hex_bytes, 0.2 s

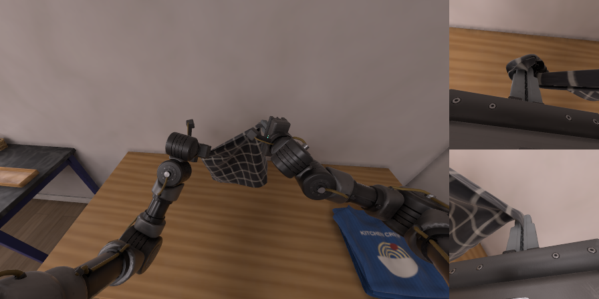R 135 326 502, -12 17 98, 16 -97 19, 2. L -96 473 528, 13 71 70, 97 5 -23, 2. Base. Head 7 41. Camera 1649, 0 66 75, 100 0 0

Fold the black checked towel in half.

8618DF7E67A381C755FFF7998808757D577D819FFB800800800800800
